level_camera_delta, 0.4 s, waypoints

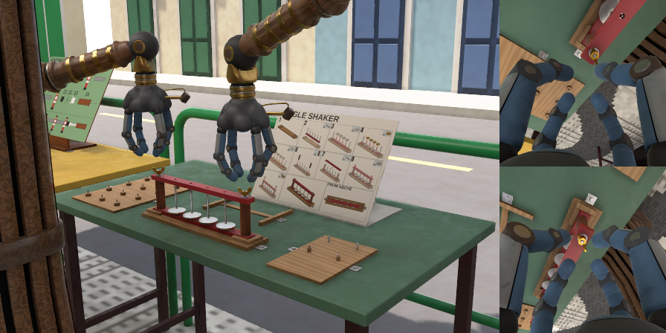R -18 345 1329, 1 100 0, -87 0 -48, 47, tips 0 -37 179, 31 0 179, 0 30 179, -29 0 179. L -289 335 1577, 0 100 0, 62 0 -79, 47, tips 0 36 179, 31 0 179, 0 -30 179, -31 0 179. Base. Camera 520, 0 24 97, 100 2 0

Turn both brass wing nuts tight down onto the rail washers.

R499499500500456501489t500507500i496500499m499496499r503500499 L524509477500469500486t500492498i493500498m500507498r507500498 B500500500
